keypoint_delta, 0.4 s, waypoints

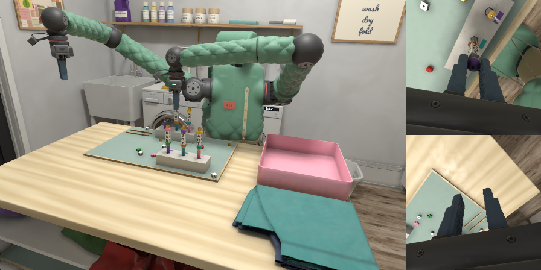R -552 172 1052, 0 100 0, -60 0 80, 28. L -107 299 1115, 0 100 -1, 6 1 100, 17. Camera 1322, 1 36 93, 100 -3 0

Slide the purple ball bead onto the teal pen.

R500500500 L501511501499501496499501505
